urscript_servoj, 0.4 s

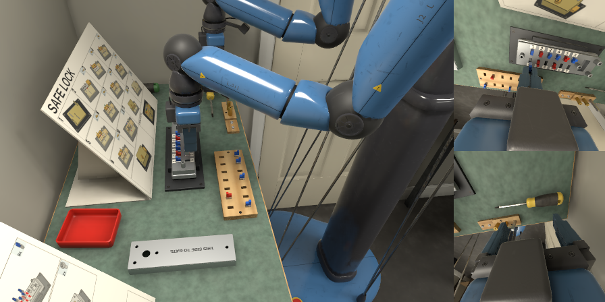R joints 24 -12 119 0 -107 -24, 329 -326 114, 0 0 -100, 0 -100 0, 94. L joints -31 7 95 0 -102 31, 421 8 95, 0 0 -100, 0 -100 0, 5. Torso joints 828. Base. Camera 419 570 575, -11 -74 -67, -99 13 2
servoj([0.4168, -0.2169, 2.0843, -0.0001, -1.8677, -0.4167]) # right
rq_move(0) # right
servoj([-0.5466, 0.1228, 1.6633, 0.0005, -1.7881, 0.5465]) # left
rq_move(241) # left
set_torso([0.828])
set_base([0.000, 0.000, 0.0000])

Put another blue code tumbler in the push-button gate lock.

servoj([-0.5465, 0.1202, 1.6007, 0.0004, -1.7233, 0.5464]) # left
rq_move(254) # left
set_base([0.000, 0.000, -0.0001])
